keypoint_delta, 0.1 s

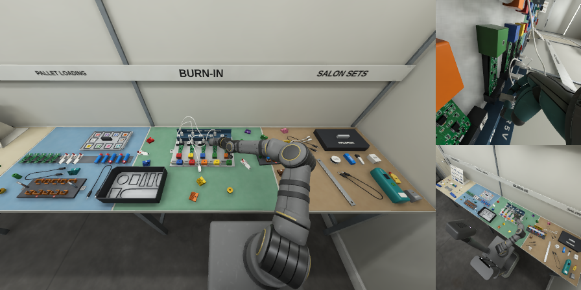R -21 654 631, 2 56 82, -100 -4 5, 1, tips 11 30 90, 15 48 92, 6 38 53. Base. Head 0 48. Camera 699, 0 74 67, 100 0 0

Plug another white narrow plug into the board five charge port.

R501507499496502499505503499t509522487i506477480m500500499 B500500500
